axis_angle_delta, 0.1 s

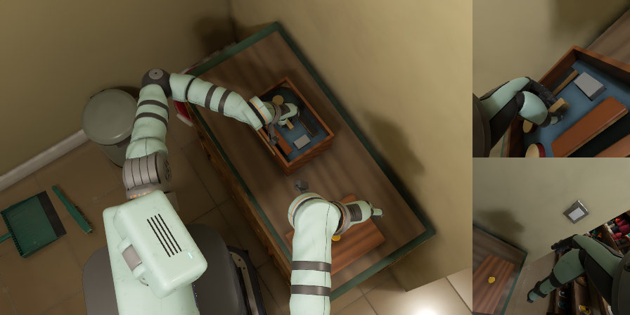R 476 -2 470, 0 0 -100, 100 0 0, 81, tips 13 -10 103, 18 89 104, 3 90 105. L 447 388 99, 1 -3 -100, -92 -38 1, 16, tips 12 -24 104, 18 -52 105, 4 -53 105. Base. Camera 273 -203 1615, 0 33 -95, 97 -24 -8

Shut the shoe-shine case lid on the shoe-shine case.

right position: 0.0 0.0 0.0; rotation: 0.79 -0.61 -0.06 0.1
left position: 0.0 0.0 0.0; gripper: 2.0; thumb: 0.0 0.2 0.0; index: 0.0 -0.3 0.0; middle: 0.0 -0.2 0.0
